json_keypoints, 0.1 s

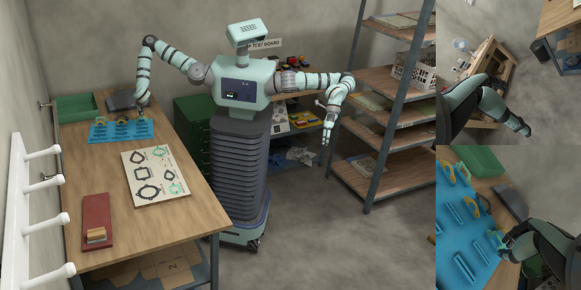R 150 -552 95, -8 4 -100, -80 -60 3, 12, tips 13 27 104, 18 52 105, 4 52 105. L 322 458 224, 0 0 -100, -100 0 0, 81, tips 13 10 103, 18 -89 104, 3 -89 105. Base. Camera 1857 388 1126, -81 -23 -54, -28 96 1
{"right": {"points": [158.7, -556.6, 214.4, 162.7, -541.8, 94.3, 136.7, -561.2, 95.4], "thumb": [12.7, 26.8, 104.2], "index": [18.0, 52.0, 104.9], "middle": [3.6, 51.7, 105.0]}, "left": {"points": [322.0, 458.3, 343.6, 271.5, 458.5, 223.7, 372.1, 458.3, 223.5], "thumb": [12.7, 10.3, 103.3], "index": [17.8, -89.0, 104.3], "middle": [3.4, -89.5, 105.3]}, "base": [0.0, 0.0, 0.000]}

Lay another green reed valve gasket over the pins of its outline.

{"right": {"points": [135.2, -563.5, 204.3, 136.9, -560.2, 83.3, 108.5, -575.6, 86.8], "thumb": [12.8, 26.9, 104.2], "middle": [3.6, 51.6, 105.0]}, "left": {"points": [322.3, 458.2, 343.8, 271.7, 458.3, 223.9, 372.3, 458.2, 223.7]}, "base": [-0.1, -0.1, 0.000]}
